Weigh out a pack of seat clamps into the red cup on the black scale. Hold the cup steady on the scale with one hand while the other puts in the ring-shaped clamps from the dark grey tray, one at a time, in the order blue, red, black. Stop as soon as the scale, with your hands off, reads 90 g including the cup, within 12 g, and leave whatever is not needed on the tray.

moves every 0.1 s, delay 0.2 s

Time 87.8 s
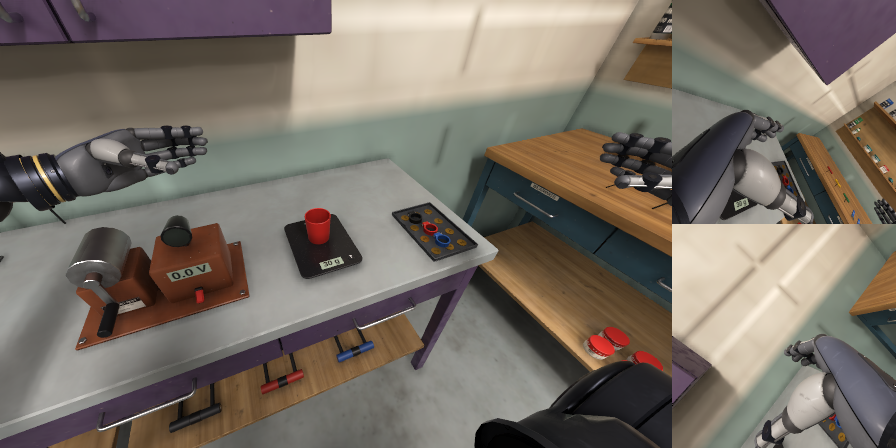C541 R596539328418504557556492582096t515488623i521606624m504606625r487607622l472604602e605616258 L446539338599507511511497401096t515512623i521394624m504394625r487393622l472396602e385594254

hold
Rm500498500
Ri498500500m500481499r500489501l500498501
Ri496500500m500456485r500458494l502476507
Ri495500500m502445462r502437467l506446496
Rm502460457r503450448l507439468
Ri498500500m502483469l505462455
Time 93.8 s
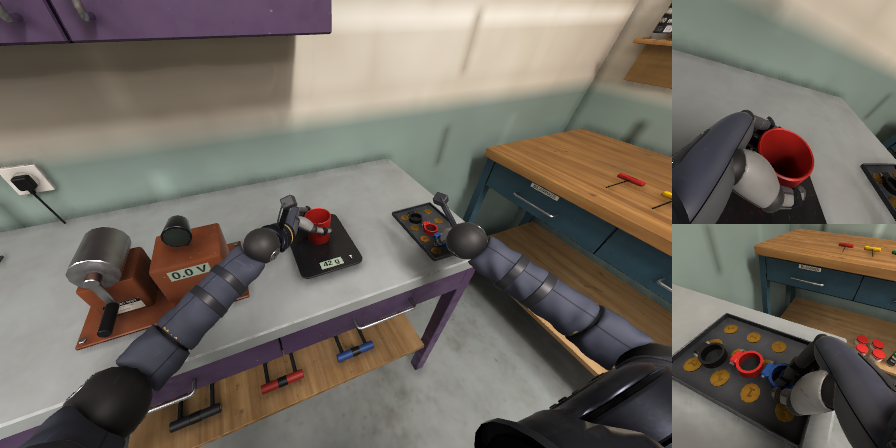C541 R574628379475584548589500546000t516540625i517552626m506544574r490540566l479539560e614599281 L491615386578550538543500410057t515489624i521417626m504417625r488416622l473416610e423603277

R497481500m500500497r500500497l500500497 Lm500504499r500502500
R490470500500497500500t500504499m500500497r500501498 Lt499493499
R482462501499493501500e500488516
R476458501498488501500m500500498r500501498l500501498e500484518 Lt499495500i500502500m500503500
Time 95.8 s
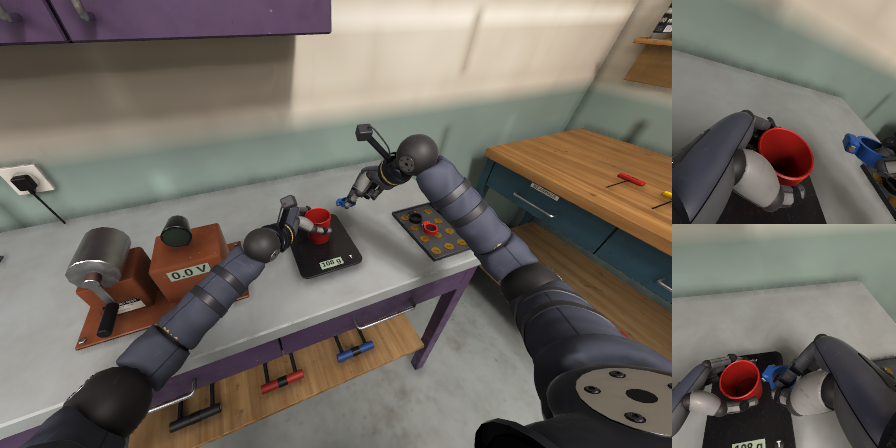C541 R506594381444582491506515599000t516539625i517550625m506544566r490542559l479540553e586595316 L491615386578550538543500410056t515488624i521418626m504417626r487416622l473420610e423603277

R474505500 Lt499497500i500500499
R487502500 Lt500497500
hold
R501500500 Lm500502499
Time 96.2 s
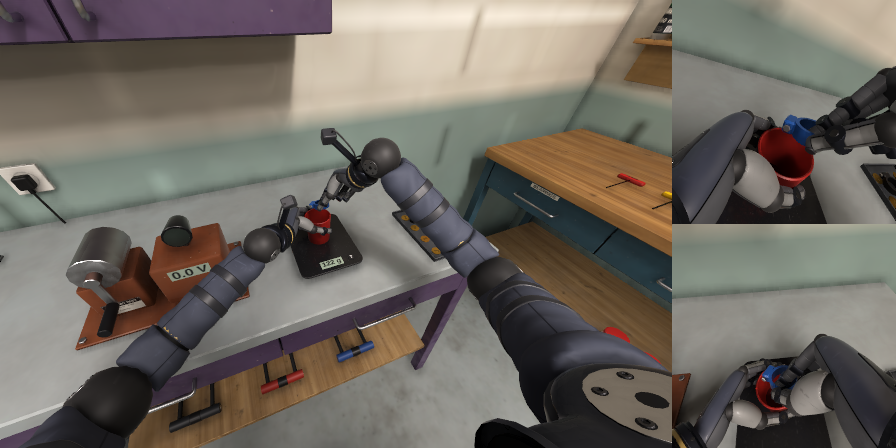C541 R491597381444582490504515599000t516539625i517550625m506544567r490542559l479540554e573597321 L491615386578550538543500410057t515489624i521418625m504417626r487416622l473420610e423603277

hold
Lt500496500i500501501
Lt500495500
R499505501 Lt500493500i500502501m500503500
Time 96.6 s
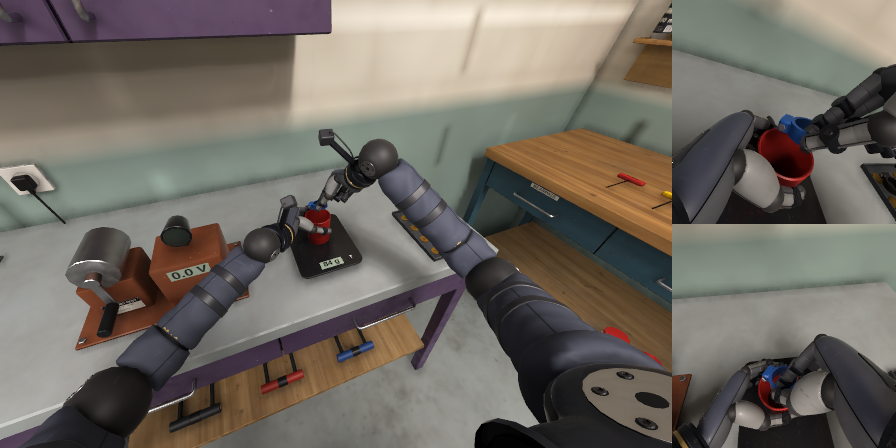C541 R491597381443582490504515599000t516539625i517550625m506544567r490542559l479540554e572597321 L491615386578550538543500410057t515489624i521418625m504417625r487416622l473420610e423603277

R498514503 Li500502500
R498520504
R498519502
R499513500 Lt499495500
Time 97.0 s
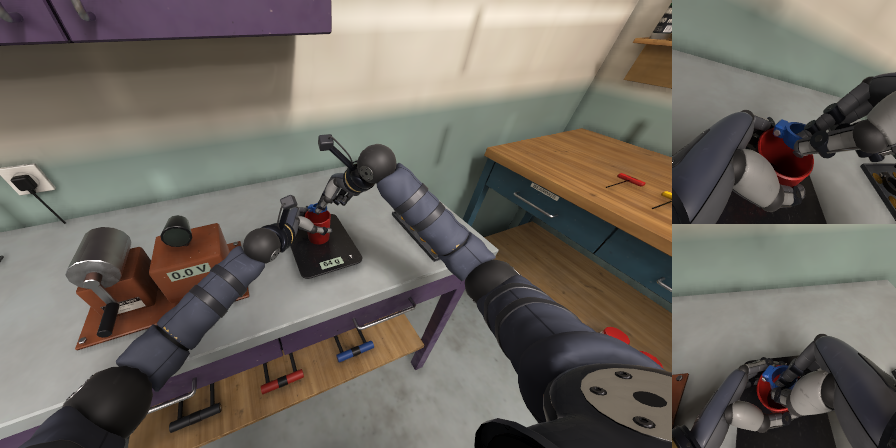C541 R490602383443582490504515599000t516539625i517550625m506544567r490542559l479540554e572599320 L491615386578550538543500410056t515488625i521418626m504417625r487416622l473420610e423603277

Lt499496500i500501500m500502500
R500501500 Lt499497500i500501500
hold
Rt501507498m500500501r500500501l500500501 Lt499496500
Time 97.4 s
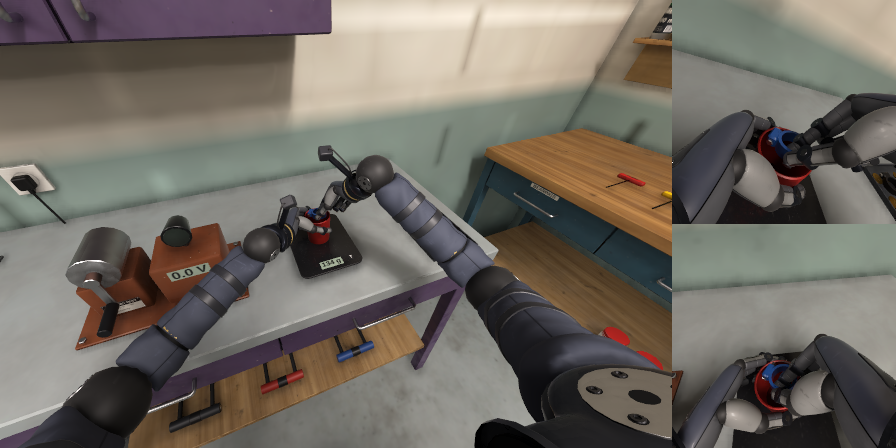C541 R490605383443582490504515599000t515539625i517550625m506544567r490542559l479540554e573600319 L491615386578550538543500410056t515488625i521418626m504417626r487416622l473420610e423603277

Rt500503499i500499500 Lt499495499i500502499m500503499
Rt500499500i500501500m500500499r500500499l500500499 Lt499494499
Rt500498500i500501500m500500499r500500499l500500499 Li500502500
Rt500497500i499502501 Lt499496500
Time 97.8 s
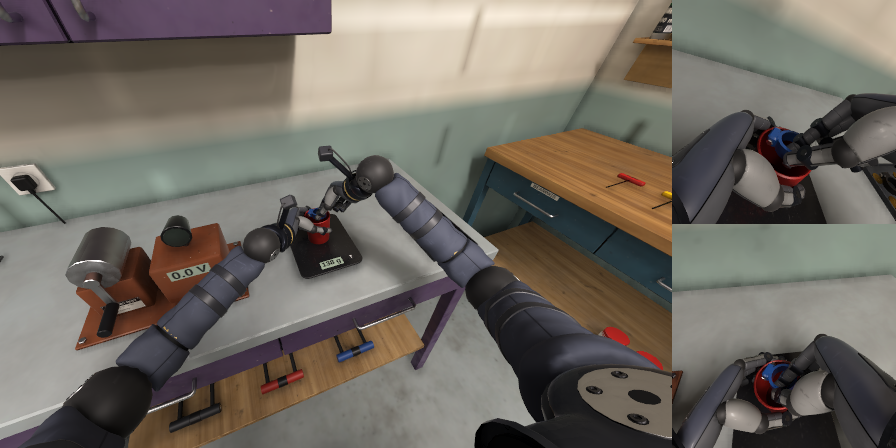C541 R490605383443582490504515599000t515539625i517551625m506544568r490542560l478540555e573600318 L491615386578550537543500410055t515488624i521418625m504417625r487416622l473420610e423603277

Rt500496500i499503501 Lt499498500i500500501m500502500
Rt500493500i499509500m500500502r500500502l501500502 Lr501500500
Rt500496500m500500504r500498503l500500502 Lt500498500
Rt500499499m500500505r500498503 Lt500496500i500501500r500501500
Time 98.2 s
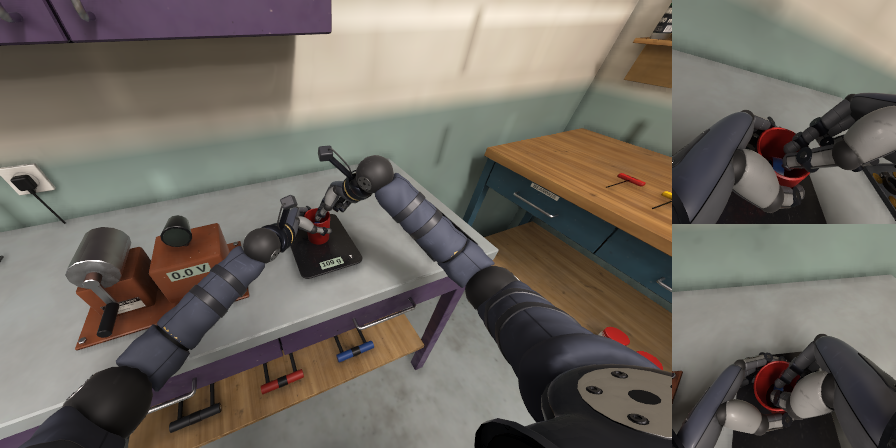C541 R490605383443582490504515599001t515533625i516555626m506543567r490541560l478540554e573600318 L491615386578550538543500410056t514488624i521418626m504417625r488416622l473420610e423603277

Ri500503500m500499503r500499503l500500502 Lt501494500i500503500m500503500
Rt500501500m500500502 Lt501493500
Rm500500502r500500502l500500502 Lr500502500
Rr500500502l500500502 Lt500495500i500501500r500501500
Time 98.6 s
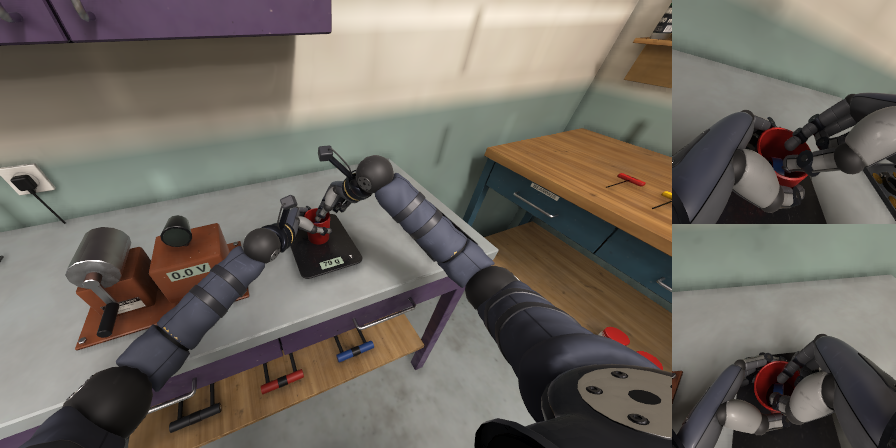C541 R490605383443582490504515599005t515532624i516561626m506543572r490540564l478540557e573600318 L491615386578550538543500410055t515488624i521418626m504417626r488415622l473420610e423603277

Lt500497500m500502500
Rl501499502
Lt500498500i500500499
R503493500t500498500i499502500 Lt500499500i500500499m500501500
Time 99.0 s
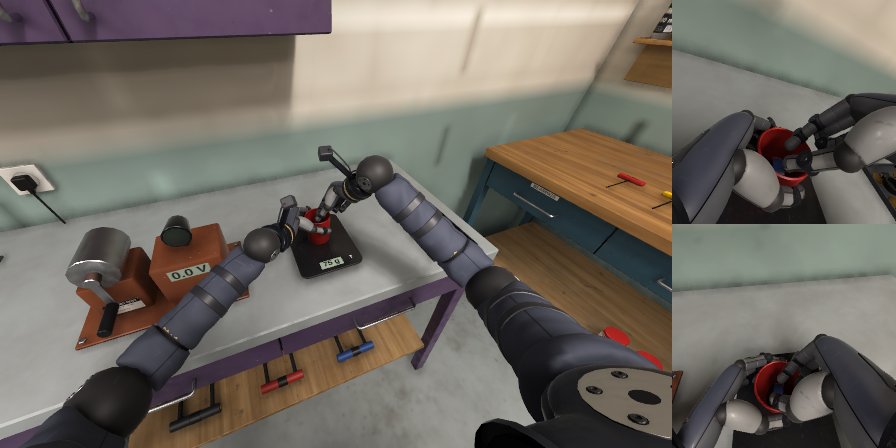C541 R490605383443582490504515599005t515532625i516561626m506543574r490540565l478540559e573600318 L491615386578550538543500410056t515488624i521418626m504417626r488416622l473420610e423603277

R508482500e507490504 Lt500499500i500500501m500500499r500500501
R520476501 Lt500501500i500498501m500498500r500498500l500498500
R536478502500501500500 Lt500503500i500497500m500497500r500497500l500497500
R546484501501505499500 Lt500504500i500496500m500496500r500496499l500495500
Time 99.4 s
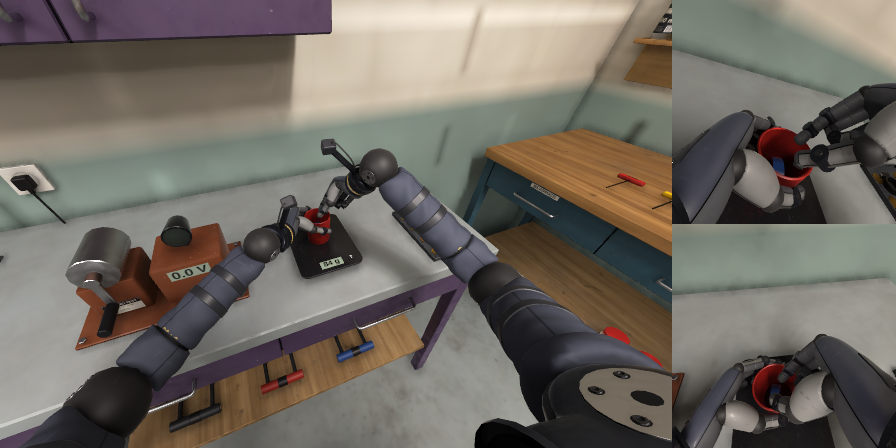C541 R493600383443582490504515599007t515531625i515563626m506543574r490540566l479539560e574599319 L491615386578550538543500410057t515489625i521417626m504417625r488415622l473420610e423603277

R548492500501512499500 Lt500508500i500493500m500493500r500492500l500490499
R545497500502517499500 Lt500511500i500489500m500490500r500490500l500487497
R541499500502518498500 Lr500493500l500490497
R538500500502518498500
